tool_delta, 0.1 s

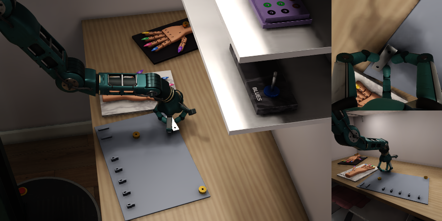R 21 1375 1257, 0 100 0, -89 0 -45, 26, tips 0 -27 137, 18 10 135, -15 8 136. Base. Camera 1389, 0 72 70, 100 0 0

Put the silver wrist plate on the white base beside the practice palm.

R500499489500500500485t500505498i498499499m502499498 B500500500
